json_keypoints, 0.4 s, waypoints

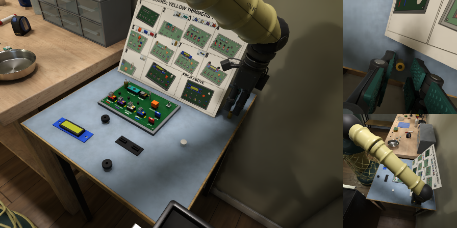R 979 -340 57, -3 5 -100, 95 30 -1, 25. Base. Camera 474 -584 494, 50 52 -70, 77 -63 9
{"arm": {"points": [982.9, -346.0, 177.1, 957.6, -346.4, 57.7, 1000.6, -332.7, 57.0]}, "base": [0.0, 0.0, 0.000]}

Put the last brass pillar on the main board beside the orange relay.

{"arm": {"points": [981.5, -344.8, 154.6, 957.0, -345.3, 35.0, 999.9, -331.4, 34.7]}}
